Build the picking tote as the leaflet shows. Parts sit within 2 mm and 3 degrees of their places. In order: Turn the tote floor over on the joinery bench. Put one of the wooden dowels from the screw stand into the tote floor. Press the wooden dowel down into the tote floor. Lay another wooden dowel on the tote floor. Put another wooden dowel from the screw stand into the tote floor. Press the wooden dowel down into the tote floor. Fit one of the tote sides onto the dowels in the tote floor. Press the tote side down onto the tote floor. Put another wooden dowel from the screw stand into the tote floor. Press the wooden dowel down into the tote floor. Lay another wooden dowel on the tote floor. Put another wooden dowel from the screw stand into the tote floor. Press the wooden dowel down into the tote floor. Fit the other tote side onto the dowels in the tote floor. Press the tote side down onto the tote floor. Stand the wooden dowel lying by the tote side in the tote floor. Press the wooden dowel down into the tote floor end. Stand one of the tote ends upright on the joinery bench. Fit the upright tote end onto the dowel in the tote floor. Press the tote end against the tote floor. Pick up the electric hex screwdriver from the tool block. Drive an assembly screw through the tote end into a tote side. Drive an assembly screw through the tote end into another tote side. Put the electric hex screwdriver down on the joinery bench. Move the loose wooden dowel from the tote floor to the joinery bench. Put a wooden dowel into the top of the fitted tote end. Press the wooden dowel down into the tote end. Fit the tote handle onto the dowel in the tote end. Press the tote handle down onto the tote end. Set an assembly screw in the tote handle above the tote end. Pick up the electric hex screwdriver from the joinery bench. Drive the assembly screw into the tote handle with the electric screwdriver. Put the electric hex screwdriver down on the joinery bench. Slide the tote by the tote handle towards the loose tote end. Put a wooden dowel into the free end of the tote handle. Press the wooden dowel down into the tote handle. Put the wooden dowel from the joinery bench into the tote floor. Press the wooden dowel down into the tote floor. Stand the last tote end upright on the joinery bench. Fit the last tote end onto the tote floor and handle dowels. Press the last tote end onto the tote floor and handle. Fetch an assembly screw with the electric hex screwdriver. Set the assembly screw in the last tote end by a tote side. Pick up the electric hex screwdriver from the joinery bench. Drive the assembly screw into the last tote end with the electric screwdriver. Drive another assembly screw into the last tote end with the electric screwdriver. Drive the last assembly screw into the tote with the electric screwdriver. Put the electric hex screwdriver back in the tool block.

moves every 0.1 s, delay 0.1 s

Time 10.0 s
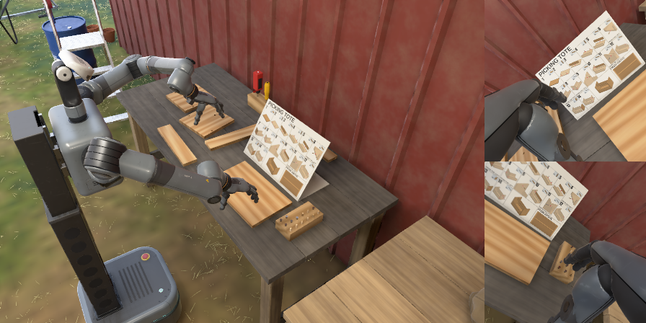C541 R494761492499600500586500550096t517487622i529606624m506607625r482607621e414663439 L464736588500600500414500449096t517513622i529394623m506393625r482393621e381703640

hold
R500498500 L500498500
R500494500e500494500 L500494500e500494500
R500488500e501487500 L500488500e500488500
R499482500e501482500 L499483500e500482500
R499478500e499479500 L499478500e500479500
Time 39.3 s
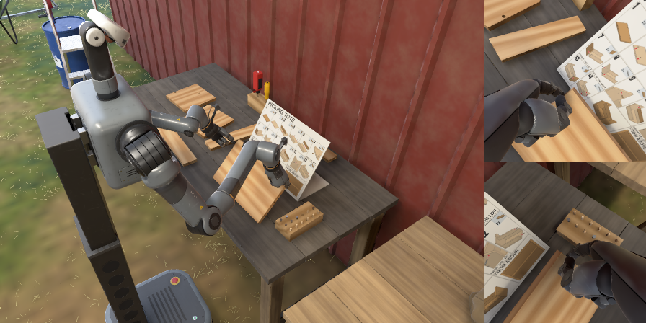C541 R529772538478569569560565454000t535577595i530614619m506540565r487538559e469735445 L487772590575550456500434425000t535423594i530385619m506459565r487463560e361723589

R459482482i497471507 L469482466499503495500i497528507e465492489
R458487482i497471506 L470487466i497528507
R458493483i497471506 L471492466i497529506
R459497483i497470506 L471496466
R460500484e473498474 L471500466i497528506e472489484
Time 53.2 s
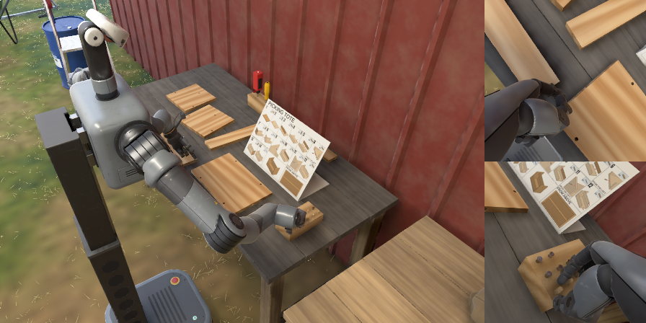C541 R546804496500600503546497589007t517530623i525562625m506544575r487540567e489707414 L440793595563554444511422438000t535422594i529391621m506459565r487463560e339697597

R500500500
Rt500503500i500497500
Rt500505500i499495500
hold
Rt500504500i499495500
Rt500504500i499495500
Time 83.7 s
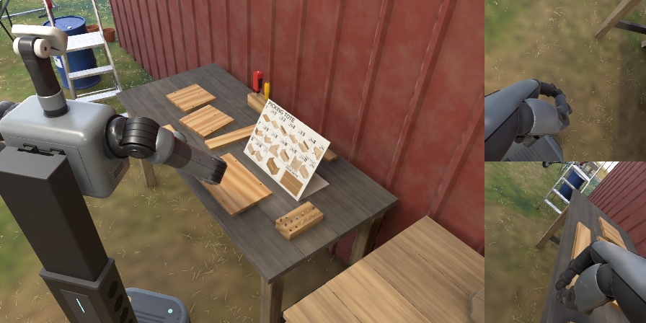C541 R418796586502600502462499592000t516541623i524552624m506544569r487542561e474721491 L328793570584554504551422464000t535422594i529391621m506459565r487463560e255697500

hold
R500494500
R500488500
R500485500
R500486500
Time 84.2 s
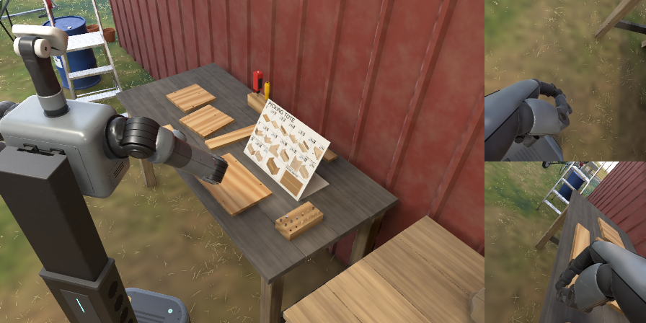C541 R418793586502600502462499592000t516541623i524552624m506544569r487542561e475720491 L328793570584554504551422464000t535422594i529391621m506459565r487463560e255697500

R500492500
hold
hold
hold
Rt501496501i501506502
Rt500481503i502522504m500500502r500499501
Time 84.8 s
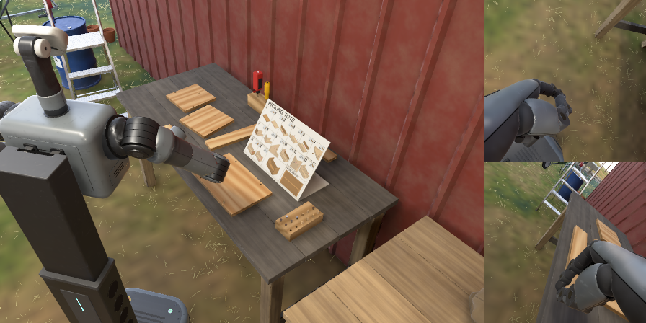C541 R418790586502600502462499592000t516541623i524552624m506544569r487542561e476719491 L328793570584554504551422464000t535422594i529391621m506459565r487463560e255697500

Rt500462502i504537503m500500504r500499503
Rt501456499i504539499m500500505r500499505
Rt501468497i502526497m500500504
Rt501480496i502517496r500500503
Rt500490497
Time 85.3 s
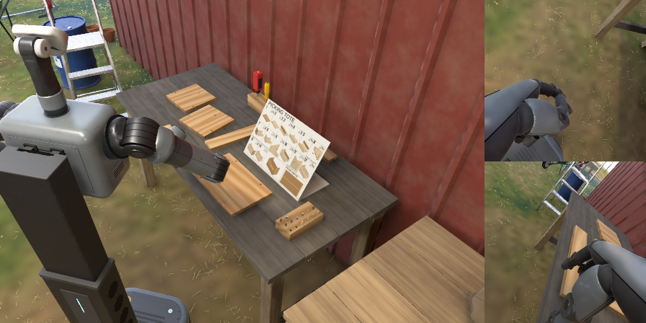C541 R418790586502600502462499592059t517494624i528597626m506544574r487540566e476719491 L328793570584554504551422464000t535422594i529391621m506459565r487463560e255697500

hold
hold
hold
hold
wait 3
R519507498500506500500t500507502i500498501
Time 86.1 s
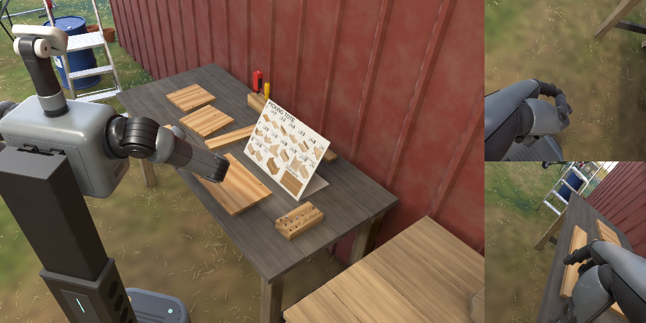C541 R418790586502600502462499592071t517487622i529605624m506544575r487540567e476719491 L328793570584554504551422464000t535422594i529391621m506459565r487463560e255697500

R538514495500513501500t500514502i499493501
R545518493499515501500t500517499i499489501
R544517494499515501500t500513495i499488499
R544517495500515501500t500511489i499489495
R543517495500515501500t500511486i499489488
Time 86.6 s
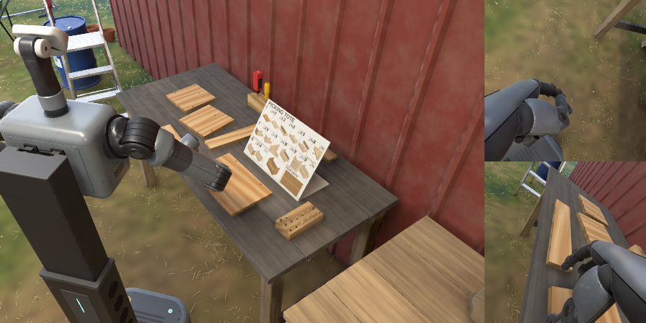C541 R439797584501600501485500599045t517506620i528591625m506544575r487540567e477721483 L328793570584554504552422464000t535422594i529391621m506459565r487463560e255697500

R543517495500515500500t500511489i499488485e500503489
R541516496500514500500t500510494i499490489
R525510497500508500500t500510498i499490495
R508504499t500511500i499490499
R500500500t500504500i500496500
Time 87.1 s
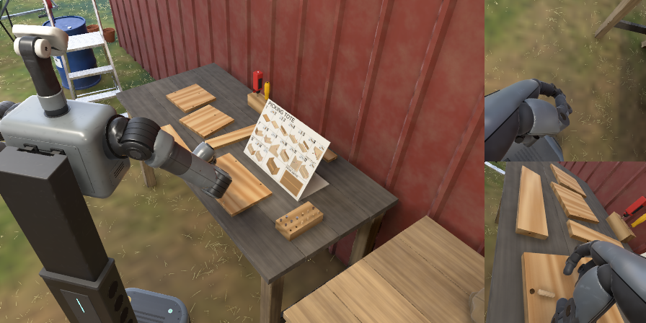C541 R457805582500600500506500600019t517523607i526572609m506544575r487540567e477722477 L328793570584554504552422464000t535422594i529391621m506459565r487463560e255697500

R499499500500500500500t500499499i500499499m500500499r500500498
Rt500494500i500498500m500500501r500499500
Rt500499500i500496500r500500501
Rt500503501i500496501m500500501r500500501
Rt500504500i500496500
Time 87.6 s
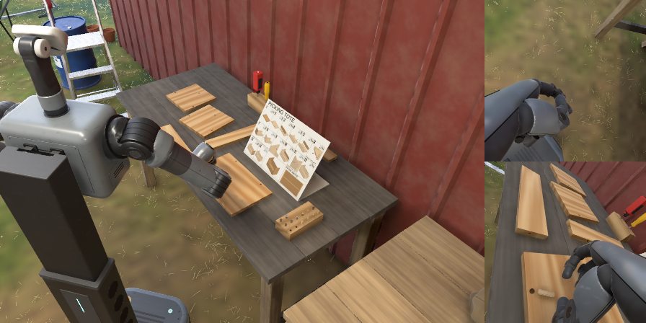C541 R457805582500600500506500600015t517524608i526566609m506544575r487540567e477722477 L328793570584554504551422464000t535422594i529391621m506459565r487463560e255697500

Rt500504500
Rt500503500
Rt500499500i500499500
Rt500501499i500496499m500500497r500500498
Ri500500501m500500499r500500499
Rt500502499i500499499
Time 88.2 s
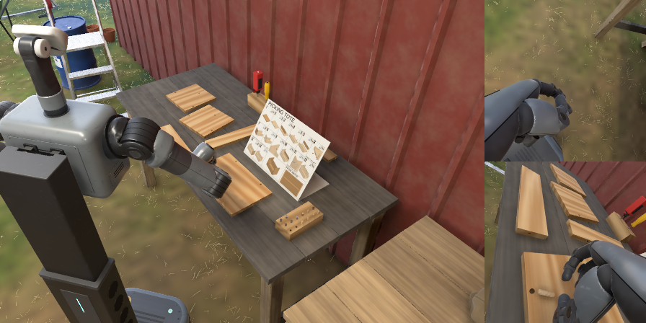C541 R457805582500600500506500600009t517527608i525562609m506544575r487540566e477722477 L328793570584554504551422464000t535422594i529391621m506459565r487463560e255697500

Rt500501500i500502500m500500501r500500501
hold
Rt500500501m500500501
hold
R500501500
R499506500
R497513500500501500500
R497515500
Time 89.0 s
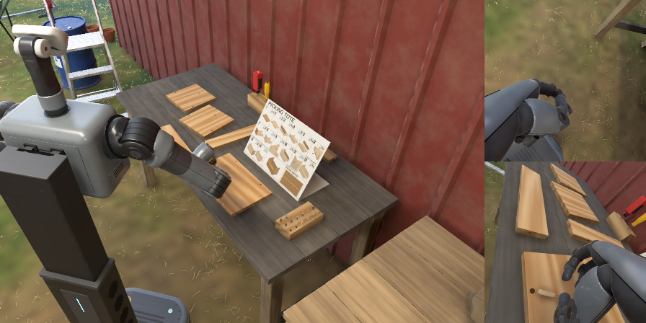C541 R457806582500600500506500600008t517529608i525563608m506543575r487540567e477723478 L328793571584554504551422464000t535422594i529391621m506459565r487463560e255697500

R498514500
R499512499
R499510499
R500508500
R500507500
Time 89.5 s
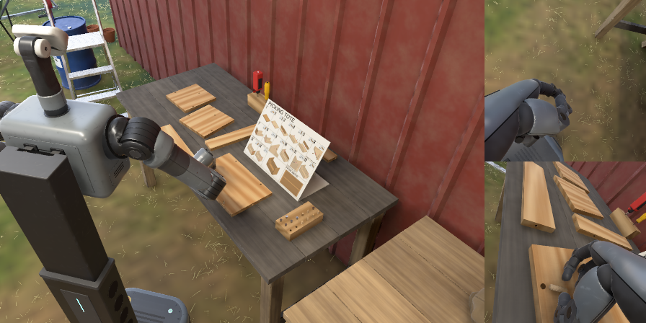C541 R456813582500600500507500600008t517529608i525563608m506543575r487540567e472726479 L328793571584554504552422464000t535422594i529391621m506459565r487463560e255697500

R501504500
hold
R500500500
Rt500502500i500498501
Rt500505500i500496501
Ri500495500
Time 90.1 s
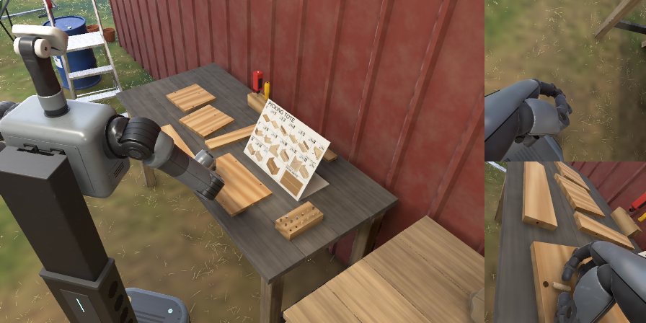C541 R456815582500600500507500600007t517530608i525563609m506543575r487540567e471727479 L328793571584554504551422464000t535422594i529391621m506459565r487463560e255697500

Ri500495500
Rt500502500i500495500
Rt500502500i500495500
Rt500503500i500495500
Rt500504500i500495500
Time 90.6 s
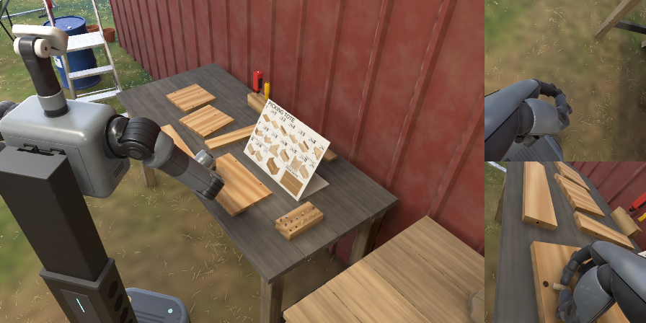C541 R456815582500600500507500600000t517535608i525555609m506543575r487540567e471727479 L328793571584554504551422464000t535422594i529391621m506459565r487463560e255697500

Rt500501499i500498499
Rt501503498i500497497m500500497r500500497
hold
Rt501505498i500495497m500500497r500500497
Rm500500497r500500497
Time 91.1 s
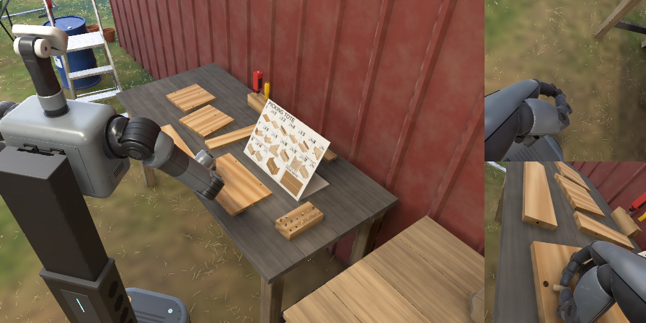C541 R456815582500600500507500600000t517536607i524553609m506544573r487540564e471727479 L328793571584554504551422464000t535422594i529391621m506459565r487463560e255697500

Rm500500497r500500497
Rm500500497r500500497
hold
Rm500500497r500501498
hold
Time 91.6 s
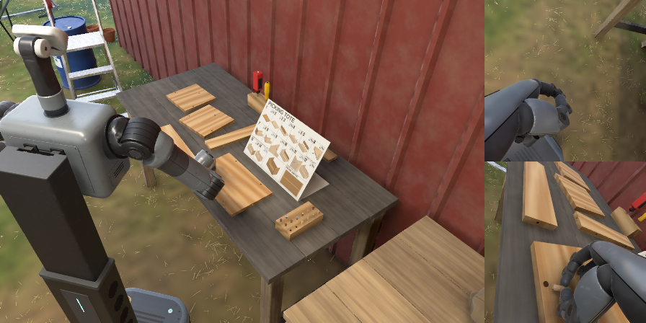C541 R456815582500600500507500600000t517536607i524553609m506544568r487540560e471727479 L328793571584554504551422464000t535422594i529391621m506459565r487463560e255697500

hold
Rm500501498r500501499
hold
R500497500
R500495500
R500493500
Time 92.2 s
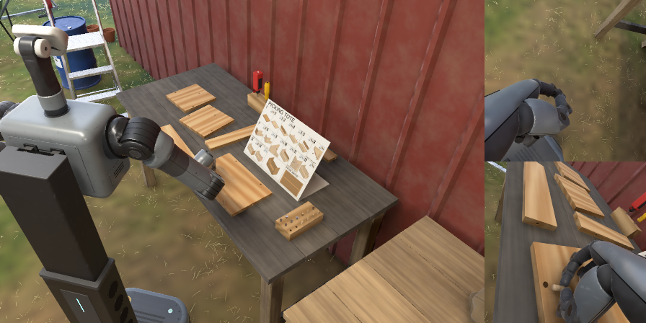C541 R456814582500600500507500600000t517536607i524553609m506545565r487542558e471727479 L328793571584554504551422464000t535422594i529391621m506459565r487463560e255697500

R500493500
R501493500
R500493500
R500492500
R500490500
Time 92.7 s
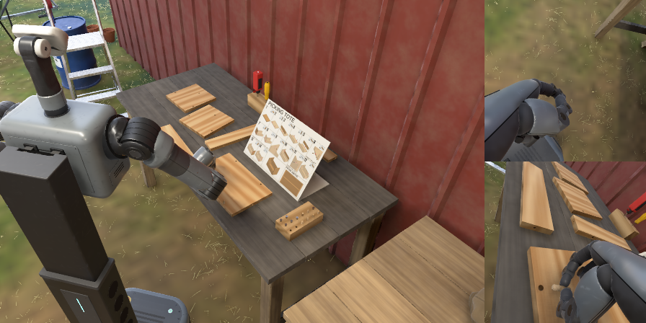C541 R456811582500600500507500600000t517536607i524553609m506545565r487542558e473725478 L328793571584554504551422464000t535422594i529391621m506459565r487463560e255697500

R500493500
hold
hold
R504500501500508500500
R509500502500517500500
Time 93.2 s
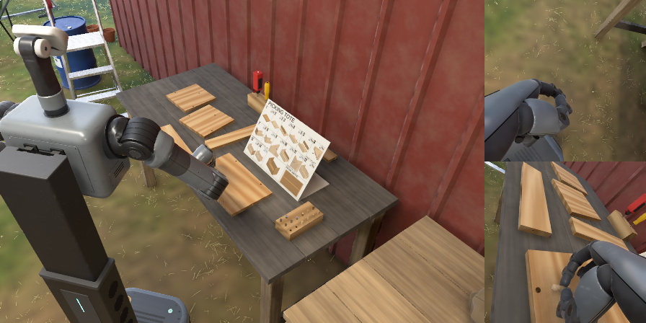C541 R456808582500600500508500600000t517536607i524553609m506545565r487542558e475725478 L328793571584554504551422464000t535422594i529391621m506459565r487463560e255697500

R510501501500520500500
R509501502500519500500e487509501
R510502501500519500500e487508503
R510501502500520500500e486508504
R510501501500520499500
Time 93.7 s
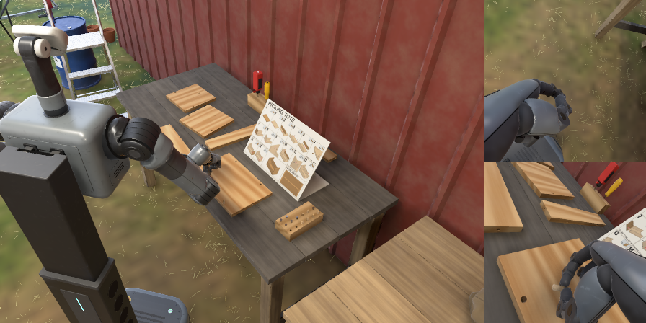C541 R462809583499600500544500590000t517536607i524553609m506545565r487542558e467730477 L328793571584554504551422464000t535422594i529391621m506459565r487463560e255697500

R509500503500519499500
R510501502500519500500
R509501502500519500500
R510501502500520500500
R510500502500520499500
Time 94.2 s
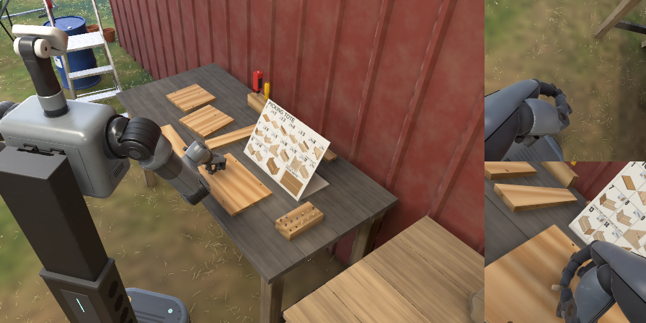C541 R467809584499600500574500568000t517536607i524553609m506545565r487542558e459733481 L328793571584554504552422464000t535422594i529391621m506459565r487463560e255697500

R510500502500519499500
R509501502500519500500
R508501502500517500500
R507501501500514500500
R506502501500511500500
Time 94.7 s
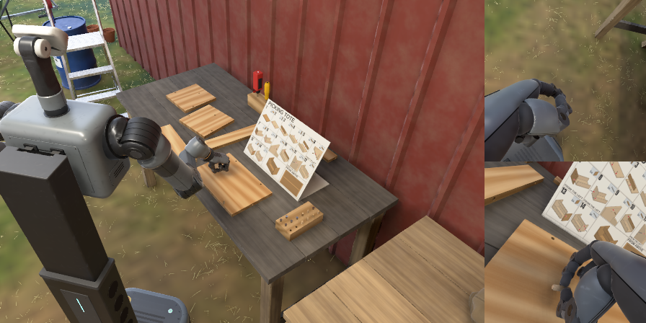C541 R472810585500600500592500538000t517536607i524553609m506545565r487542558e452734489 L328793571584554504552422464000t535422594i529391621m506459565r487463560e255697500

R505504501500509499500
R503505501500506499500
R502506500500504500500
R501506500
R500506500
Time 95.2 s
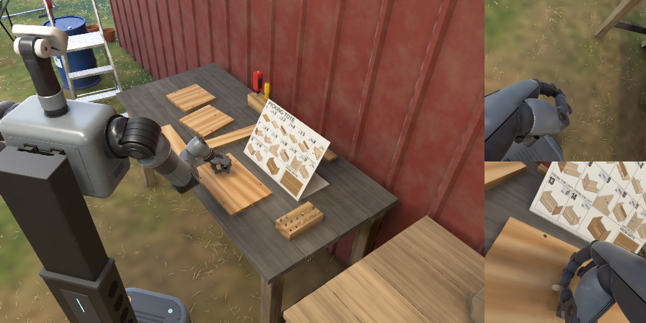C541 R474812586500600500597500526000t517536607i524553609m506545565r487542558e449733494 L328793571584554504551422464000t535422594i529391621m506459565r487463560e255697500

R500507500
R500506500
R500503500
Rt501503499i500496497
Rt500501500i500499499
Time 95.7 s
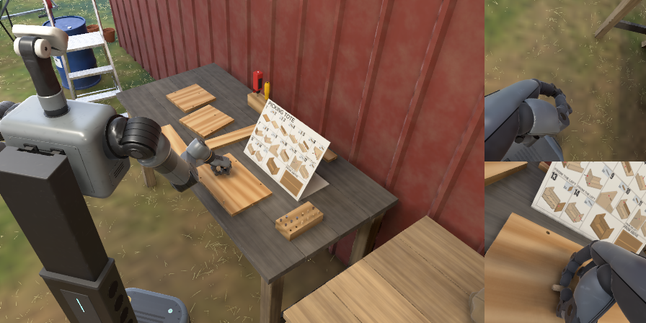C541 R474815586500600500597500526000t517536607i524553609m506545565r487542558e448732495 L328793571584554504551422464000t535422594i529391621m506459565r487463560e255697500

R500500500t500499500i500501500
Rt500498500i500501500
Rt500498500i500502500
Rt500497500i500503500
Rt500494500i501507500m500500502r500500501
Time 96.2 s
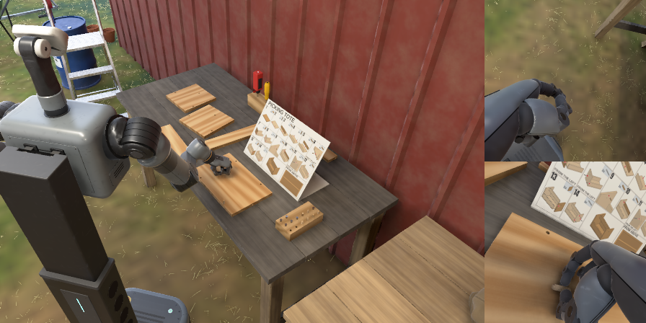C541 R474815586500600500597500526000t517534608i525555609m506545565r487542558e448732495 L328793571584554504551422464000t535422594i529391621m506459565r487463560e255697500

Rt501496500i501507500m500499505r500499505
Rm500499507r500499505
Rm500500506r500499505
Rm500500505r500499504
hold
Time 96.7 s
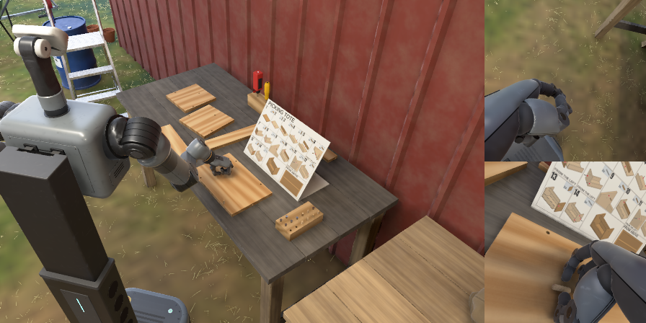C541 R474815586500600500597500526007t518530608i525562609m506544572r487541564e448732496 L328793571584554504551422464000t535422594i529391621m506459565r487463560e255697500

Rr500500502
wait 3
R500498500
R500489500
R500479499e509500491
R500474499e510500491
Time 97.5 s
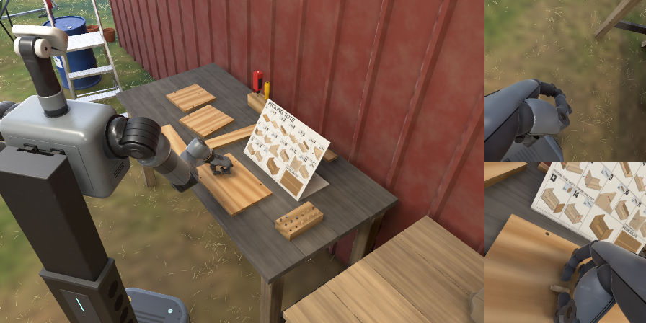C541 R474813586500600500597500526007t518529608i525562609m506544574r487540567e449733495 L328793571584554504551422464000t535422594i529391621m506459565r487463560e255697500

R500475500
R500485500
hold
hold
hold
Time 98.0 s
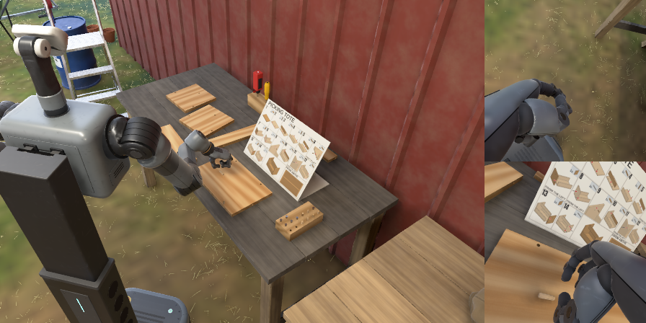C541 R474803586500600500597500526007t518529608i525562609m506544574r487540567e452733491 L328793571584554504551422464000t535422594i529391621m506459565r487463560e255697500

hold
Rt499498504i500505505
Rt499486513i501518514
Rt499473516i502533515
Rt500465510i503532508
Rt501473502i502523500
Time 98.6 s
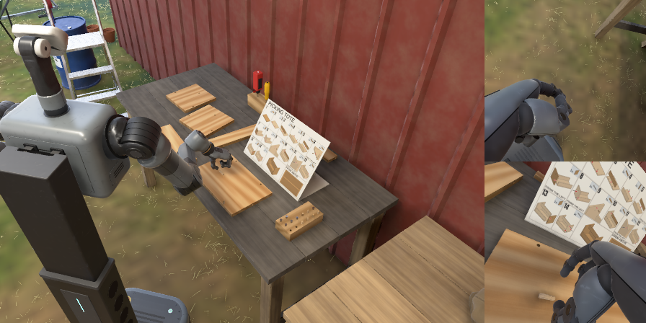C541 R474803586500600500597500526031t516516620i527582624m506544574r487540567e452733491 L328793571584554504551422464000t535422594i529391621m506459565r487463560e255697500

Rt501484498
hold
Rt500497499
hold
R503499497t500502500i500494501
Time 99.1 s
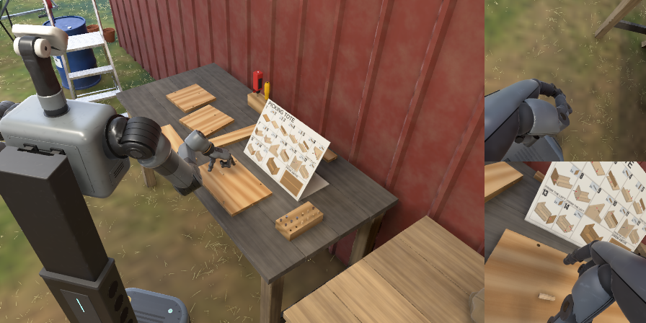C541 R474803586500600500597500526070t517488622i529605624m506544574r487540567e452733491 L328793571584554504551422464000t535422594i529391621m506459565r487463560e255697500

R516494484500496500500t500508501i499488501
R531488469500491500500t500513502i499486501
R538486462501489500500t500516501i499488500
R540485460501489500500t500514501i499489500
R538485462500489500500t500512500i499489500e529489453
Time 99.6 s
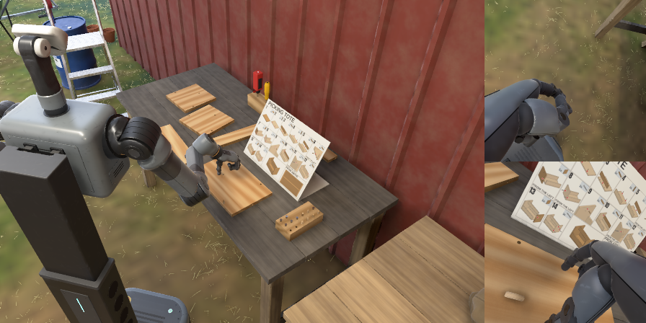C541 R485799575500600501593500536050t517500624i527590625m506544574r487540567e460733477 L328793571584554504551422464000t535422594i529391621m506459565r487463560e255697500

R537486463500489499500t500512500i499489500e528484456
R537487464500490499500t500511500i499488500e524480458
R538489463500490500500t500509500i499488500e522477459
R538491462500489500500t500507500i499487500
R539493461501489500500t499508500i499494500
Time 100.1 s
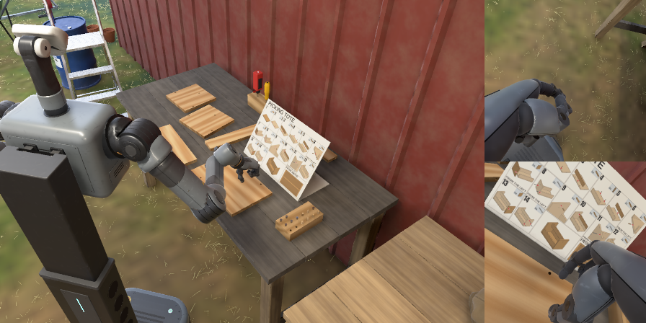C541 R506792555501600501584499554023t517518624i526571625m506544574r487540567e475724452 L328793571584554504551422464000t535422594i529391621m506459565r487463560e255697500

R539496462501489500500t500510500i500495500
R539499463500490500500t500503499i500494499
R539501462500490499500t500501500i500498500e515468478
R539503462500489499500t500501500i500499500
R539506461500489500500t500506499i500497499m500500499r500500499
